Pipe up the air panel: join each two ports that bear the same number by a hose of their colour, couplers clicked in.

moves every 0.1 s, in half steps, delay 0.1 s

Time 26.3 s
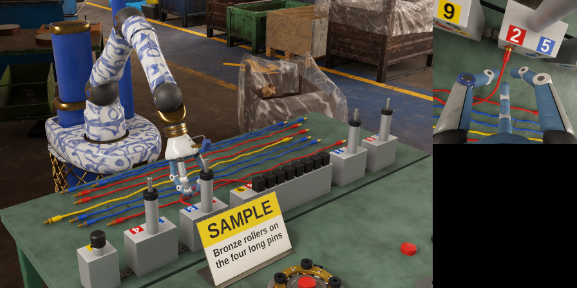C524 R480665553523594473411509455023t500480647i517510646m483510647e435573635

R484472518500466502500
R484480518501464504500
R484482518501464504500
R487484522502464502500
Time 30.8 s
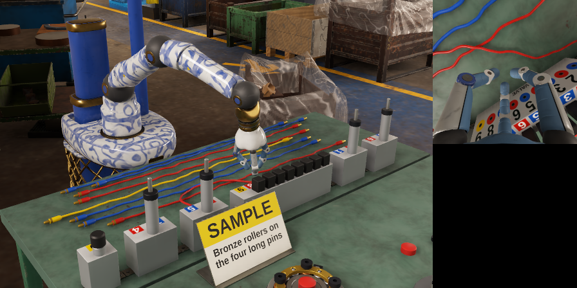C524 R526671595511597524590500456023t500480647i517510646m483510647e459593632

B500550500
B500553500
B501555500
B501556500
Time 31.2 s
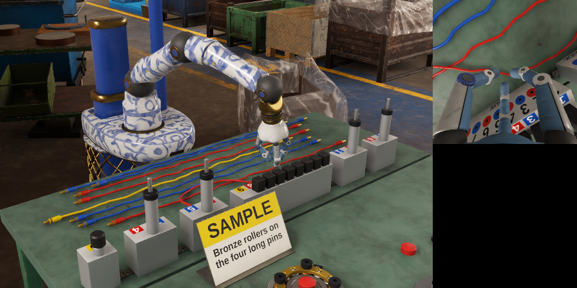C524 R544671608511597524590500456023t500480647i517510646m483510647e477593645

B500555500
B500555500
B501554500
B501552500
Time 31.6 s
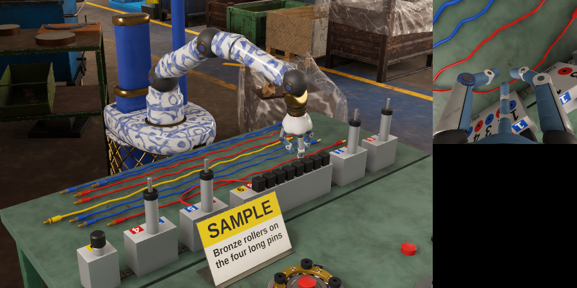C524 R564671623511597524590500456023t500480647i517510646m483510647e497593660

B500550501
B500547500
B500542500
B501538500
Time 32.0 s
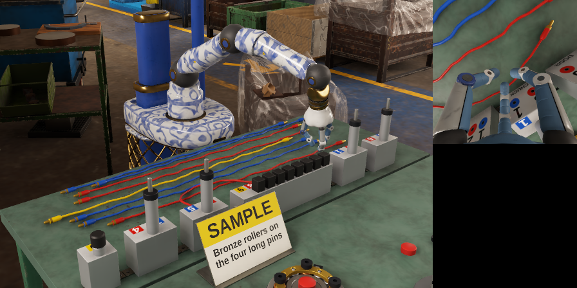C524 R582671637511597523590500457023t500480647i517510646m483510647e514593674

B501533500
B500527500
B500521500
B500516500
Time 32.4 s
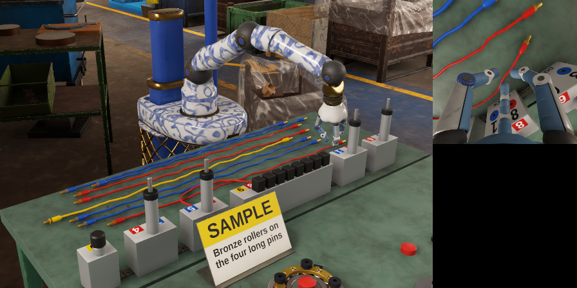C524 R594671646511597523590500456023t500480647i517510646m483510647e526593682

B500509500
hold
hold
hold
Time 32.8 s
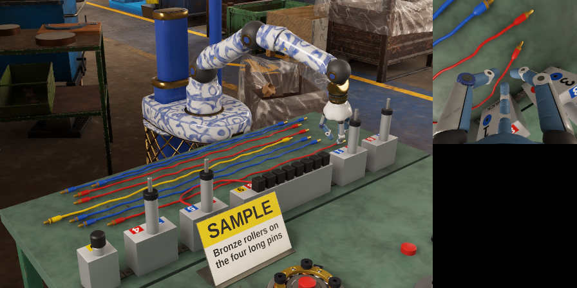C524 R598671649511597523590500457023t500480647i517510646m483510647e530593685

hold
R513518508
R524540515
R531558518
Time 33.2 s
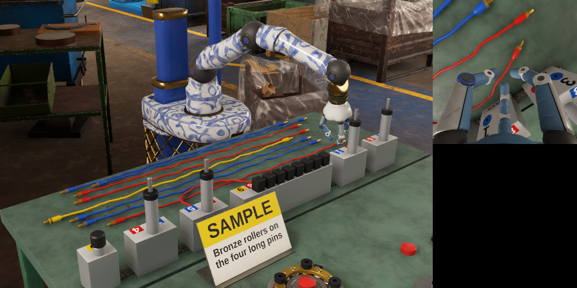C524 R598672649511597524590500457023t500480647i517510646m483510647e531594685

R531566518500498500500
R520558513
R507542505
R500522502
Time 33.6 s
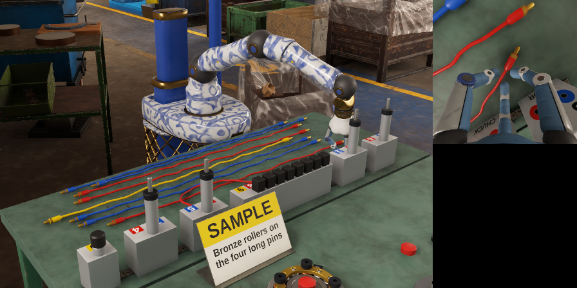C524 R604685652510597524590501457023t500480647i517510646m483510647e536601685

hold
Rm495502503
Rm494502503
Rt500503500i498499500m497500503
Rt500505500i496498500m500499502
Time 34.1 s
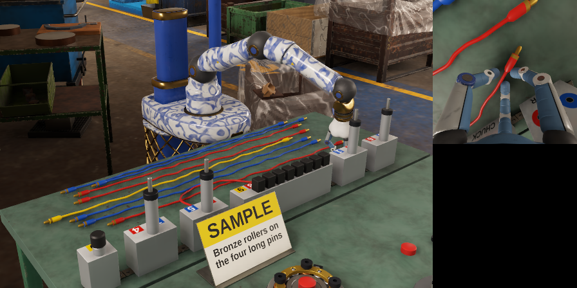C524 R604687652511597523590500457020t500481647i517510646m487509644e536602684

R502510502
R502512502t500505500i496497500m501499502
Rt500504500i496497500m501499502
Rt500504500i496497500m501499502
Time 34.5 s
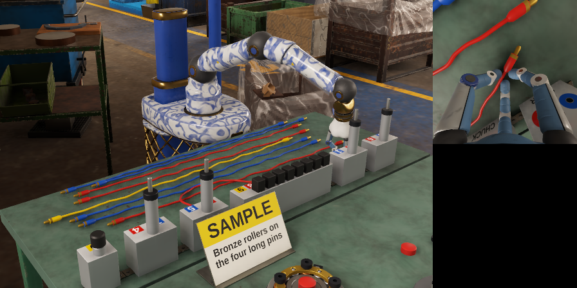C524 R604687652511597523590500457012t500485646i513508647m490507645e536602684

Rt500505500i496497500m501498501
Rt500505500i495497500m502498501
R502514502500500498500t500506500i495497500m502498501
R502514502t500502499i495497499m503497500
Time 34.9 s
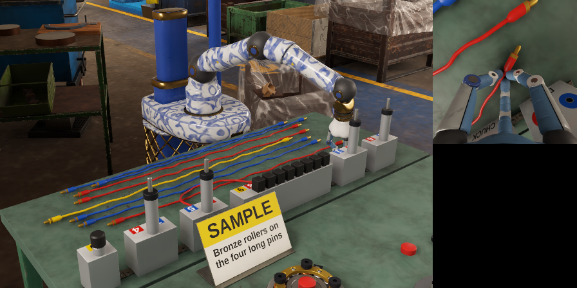C524 R604687652510597524590501457006t500487647i509505647m491506646e536602684

Ri494496499m499499500
Ri494495499
R502510502i493496499
R502492500t500518490i478487483m520488486
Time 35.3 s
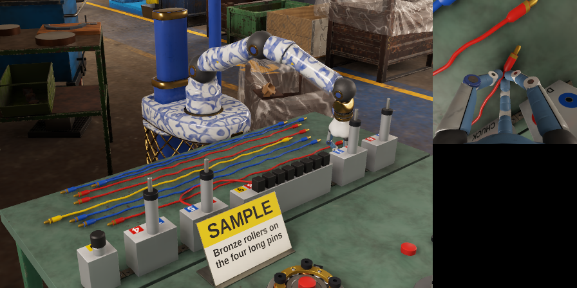C524 R604687652511597523590500457004t500487647i506504648m492506646e536601684

R500470498t500533476i463478458m536478464
R493444491t500538469i459476445m539477454
R488436486t500534475i462478455m534480464
R490460489t500529481i466480465m530483473
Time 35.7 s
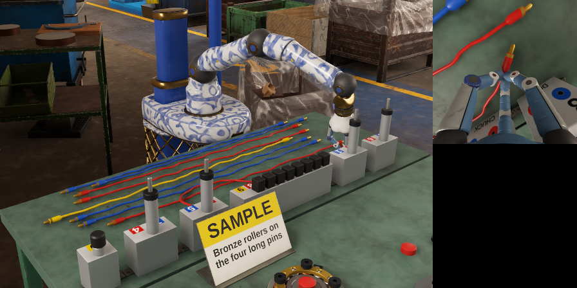C524 R604681652511597523590500457000t500489646i504503648m495503644e535599685

Rt500523486i472484474m524486481
Ri473484476m523486482
Ri473484475
hold
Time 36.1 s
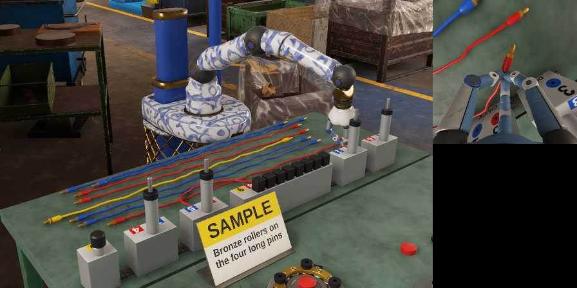C524 R603676650511597523590500457000t500489646i504503648m495503644e534597685

R489494495500510502500
R473484492500524502500
R460478492500530502500
R456476492500534502500
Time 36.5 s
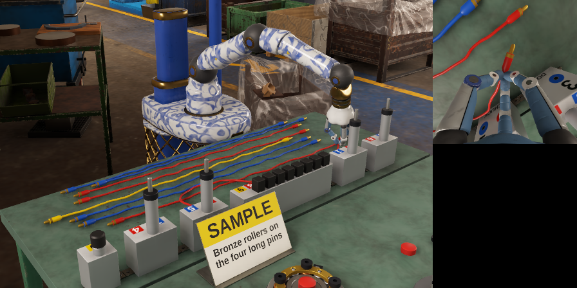C524 R601675650512597523588500452000t500489646i505503648m495503644e531594686

R456478490502534502500
R456480490502534502500
R456482490502534502500
R456484490500534502500
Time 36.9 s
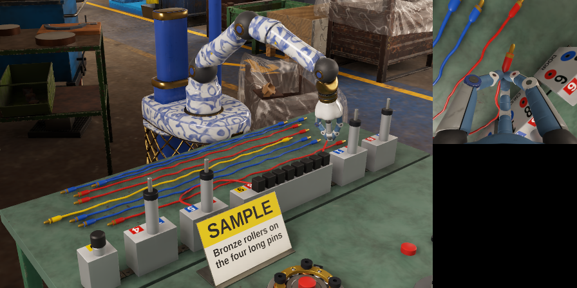C524 R591670647517597520570502429000t500489646i505503648m495503644e524584688

R454486488500534502500
R454486488502534502500
R454488490502534502500
R452490491502534502500
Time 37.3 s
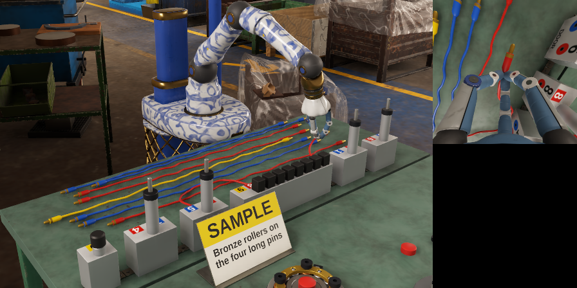C524 R581666645521597515549503413000t500489646i505503648m495503644e517577692

R452490491502534502500
R454492488502532502500
R454494488502534502500
R454494490502534502500
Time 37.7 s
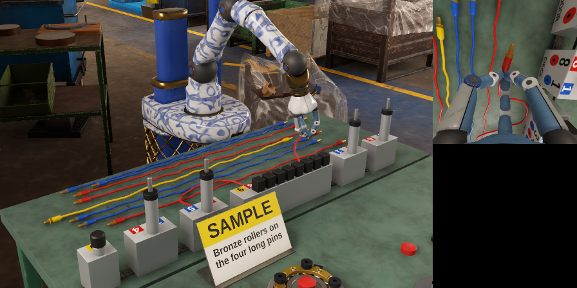C524 R571664642523597511525505403000t500489646i505503648m495503644e512572695

R452496491502534502500
R452498491502534502500
R452498491502534502500
R454498490502534502500
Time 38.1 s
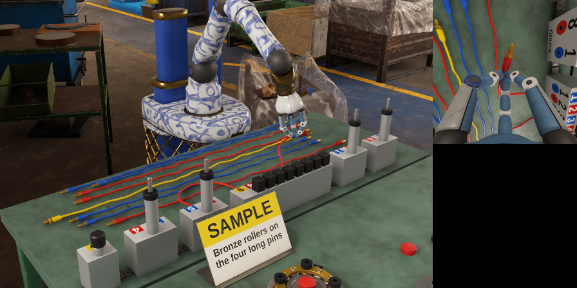C524 R560664640525597506499507400000t500489646i505503648m495503644e507568699

R454500488502534502500
R454500486502534500500
R454500486502534500500
R455502484502534500500
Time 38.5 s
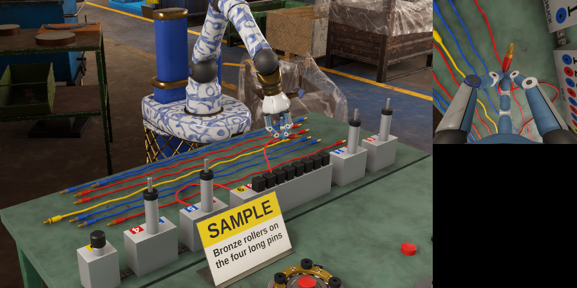C524 R550664637525597501473509404000t500489646i505503648m495503644e504565702

R457504480502534500500
R460504477500534500500
R467506470500534500500
R477508463502534500500
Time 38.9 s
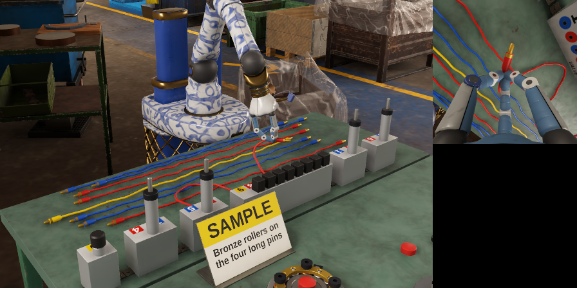C524 R541664633526597496449510415000t500489646i505503648m496503644e502564703

R492512459502534500500
R508514460502534500500
R519514461500534500500
R523516460500534498500
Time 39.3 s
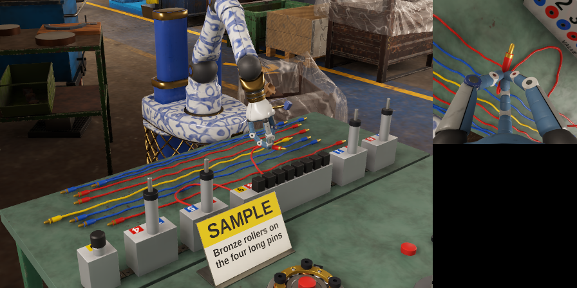C524 R538667624524597491428512431000t500489646i505503648m496503644e504567698

R525520462500532498500t500525485i470483472m525485479
R527526460500528498500t500529480i466480465m529482472
R527532462500520498500t500532476i463478458m533480466
R525538464t500536472i460477451m536478460
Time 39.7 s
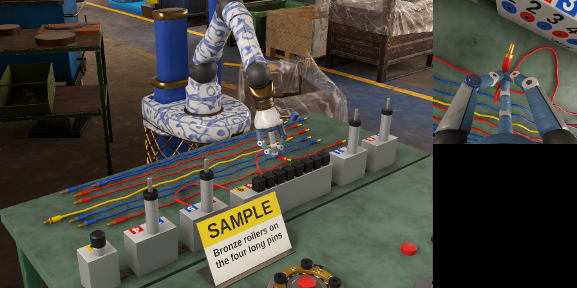C524 R544671615522596486414513451000t500489647i505503648m496504644e510573693

R517528475t500535473i460477452
R507512489t500530478i464479461m531481469
Rt500525484i469482471m526484478
Rt500522487i473484476m523486482
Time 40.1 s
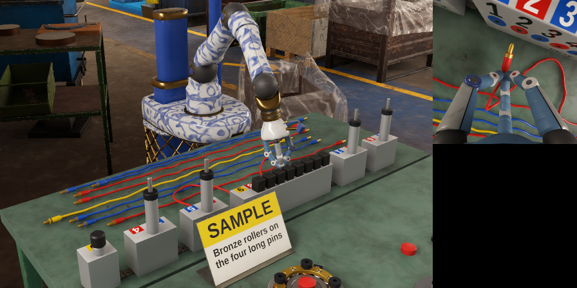C524 R548677610522596485412513454000t500489646i505503648m496503644e514578688

R500498500500500500500
R503498495504504501500
R510498488511510507500t500523486
R514498486511510507500
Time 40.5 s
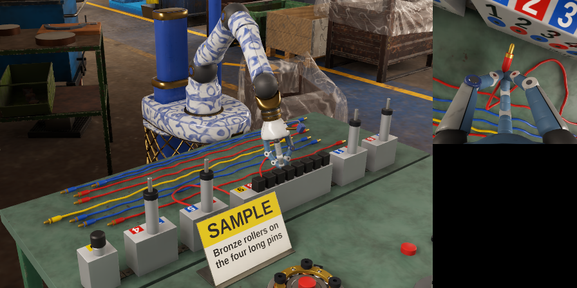C524 R548677609521597486411513456000t500489647i505503648m496503644e514579687

R514500486
R508500487
R508500489
R508498489
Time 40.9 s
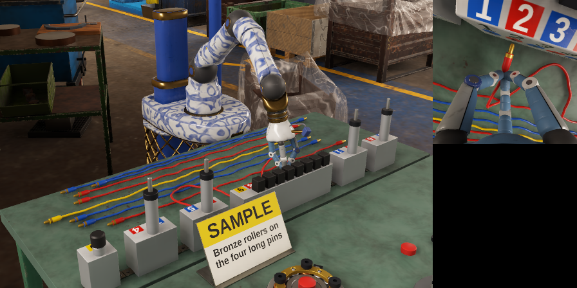C524 R550677606518598490409513460000t500489647i505503648m496503644e518584684

R508498489
R507502489
R508500489t500525484i470483472m525485478
R509500491t500529480i466480465m529482472
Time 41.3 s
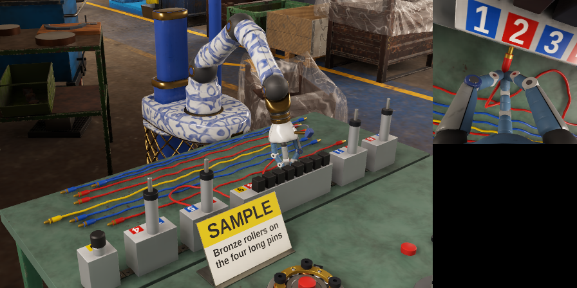C524 R552677604518598491409513460000t500489647i505503648m496504644e518586683

Rt500532476i463478458m533480466
Rt500535472i460476450m536478459
Rt500538467i458475443m539477452
Rt500541462i456474435m541476445
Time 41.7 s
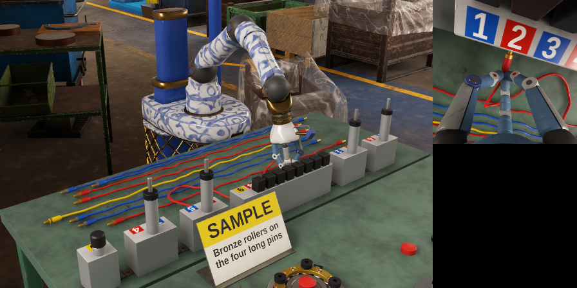C524 R553677603518598491409513460000t500489646i505503648m496503644e519587682

R505500495t500541463
R509498491
R512498486
R518502481
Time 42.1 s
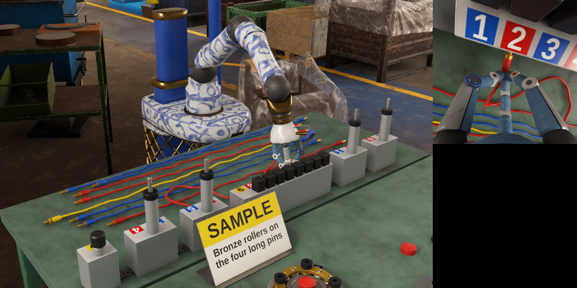C524 R553677603518598491409513460000t500490646i505503647m496503644e519588682

R519502479
R520500481t500539465i457474436
R518498481
R512498486
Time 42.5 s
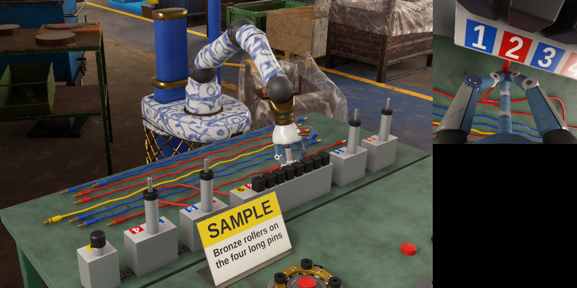C524 R554677602517598491409513460000t500491645i504503647m495503644e520591680

R510498488
R503498495
R498500502
R497500505498502498500
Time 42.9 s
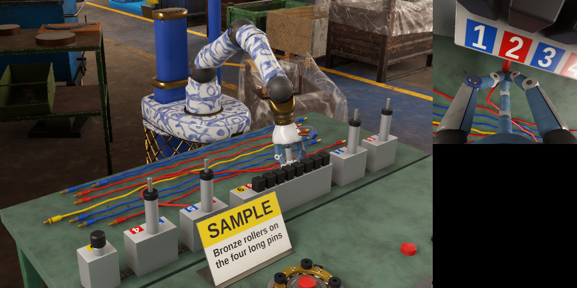C524 R554677602517598491409513460000t500491645i504503647m495503644e520590680

R497498505
R497498505t500538466i457474438m541477447
Rt500534472i459476448m538478456
Rt500530478i463478458m534481465
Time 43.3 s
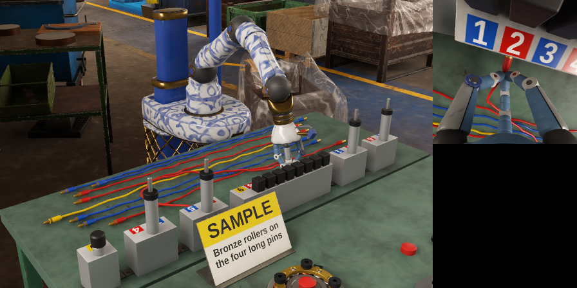C524 R554677602518598490409513461000t500491645i504503647m495503644e519588682

Rt500531476i462477455m535480463
Rt500530478i463478459m533481466
Rt500518488i476486477m521488482
Rt500500498i499499494m500500498
R498498502t500490501i512506499m488507502
Rt500489501i514507500m486509503
R498498502t500489502i511507502m485509504
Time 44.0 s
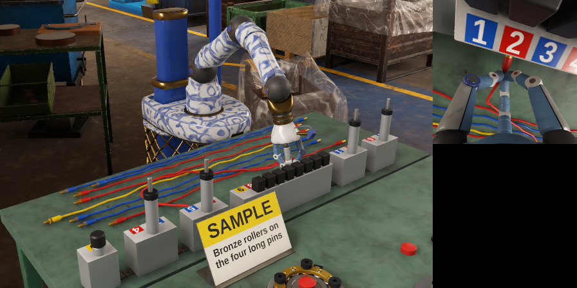C524 R554677602518598490409513461002t500488645i508504645m494503643e519588682

Rt500496501i505503501m493504502
Rt500500501m499501500
Rt500502500m502499500
hold
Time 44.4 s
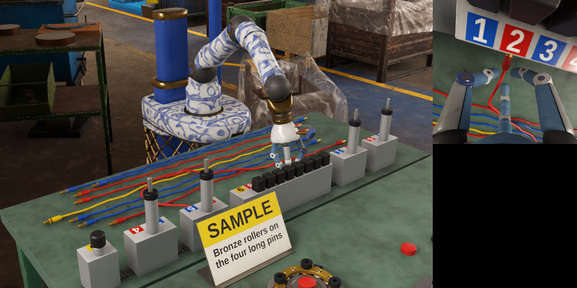C524 R553676603518598490409513461026t500479647i517510646m481511647e519588682

R498488502
R495464507
R490444514500496500500
R483434521500490500500
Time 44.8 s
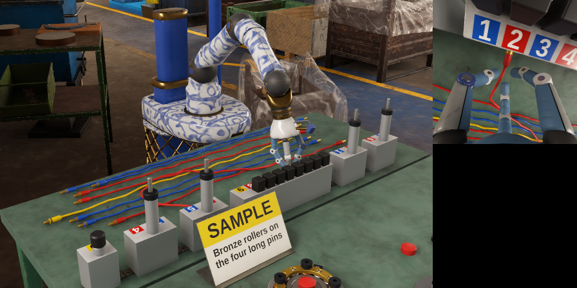C524 R553671604518598490409513460024t500480647i517510646m483510647e518586683

R478438529500482500500
R475450534498474500500
R477464538498468502500
R486474544498466502500
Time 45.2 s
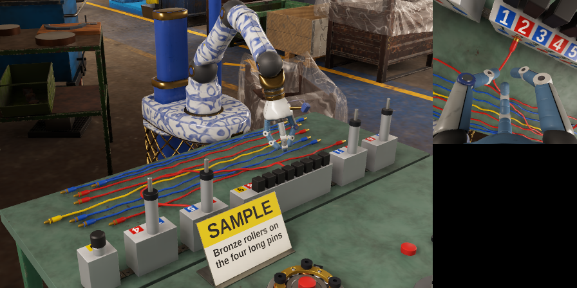C524 R548659611520598491417512446024t500480647i517510646m483510647e513576690

R499484551498466502500
R514492553498466502500
R527502549498466500500
R536508543498466500500
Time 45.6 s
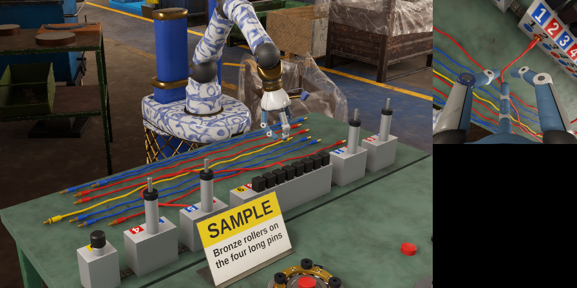C524 R549656622520598495434510426024t500480647i517510646m483510647e509570697

R538510541498466500500
R540512539498468500500
R540512539498468500500
R540512539498466498500
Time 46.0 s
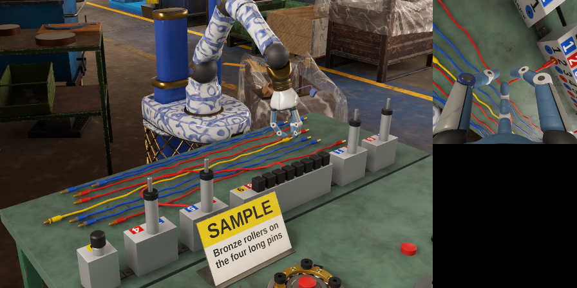C524 R557659631521598498455508411024t500480647i517510646m483510647e510568700

R542512538498466498500
R540512539498466498500
R540514539498466498500
R540512537498468498500
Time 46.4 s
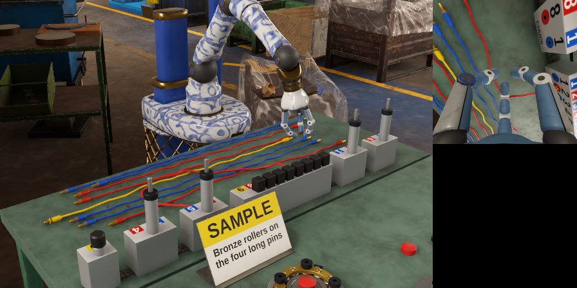C524 R566662639522597501480506402024t500480647i517510646m483510647e512568701

R540512537498468498500
R542512538498466498500
R540512539498466498500
R540514539498468498500
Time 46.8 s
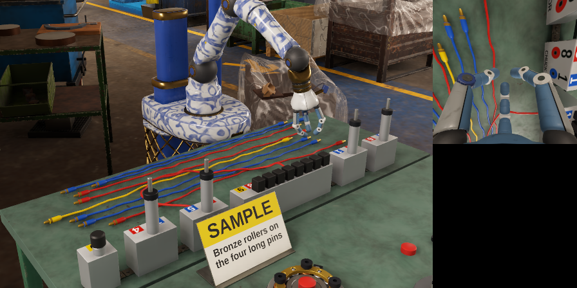C524 R574664647522597505502504400024t500480647i517510646m483510647e514569702

R540514539498468498500
R542514538499466496500
R542514538499466496500
R540516537498468498500
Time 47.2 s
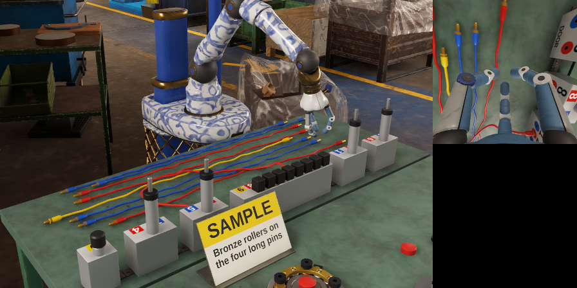C524 R583667656522597509527503404024t500480647i517510646m483510647e518570701

R538520537498466498500
R537524535499466496500
R535526533499470496500
R531528530500478498500
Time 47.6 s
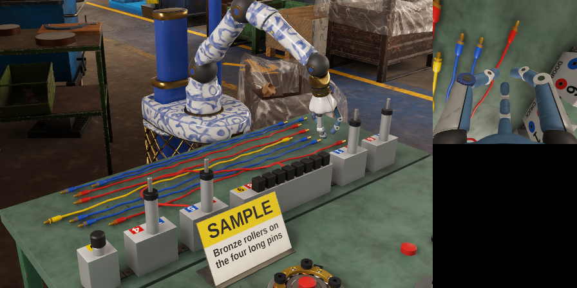C524 R592672664521597513551501414024t500480647i517510646m483510647e522574700

R523526521500488498500
R512514510
hold
R500498502500500500500
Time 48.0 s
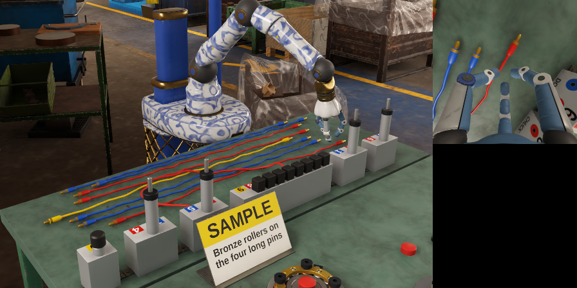C524 R597677669521597515560500420024t500480647i517510646m483510647e525577699

hold
R503504504
R512512510
R521524517500502500500
